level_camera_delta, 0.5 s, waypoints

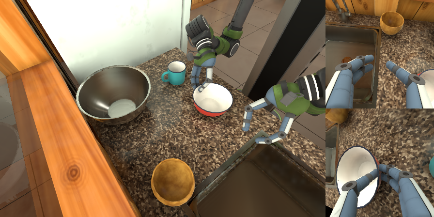R 126 492 470, -17 81 -57, -57 39 73, 0, tips 0 -9 144, 12 5 146, -12 5 146. L 232 411 221, -54 74 -39, -59 0 81, 28, tips 0 23 145, 12 -22 146, -12 -22 146. Camera 1374, -3 80 60, 100 4 0

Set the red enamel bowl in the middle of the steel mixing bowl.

R442382496506501505500t500522488i500480490m500481490 L500500500500500500501t500500500i500500500m500500500
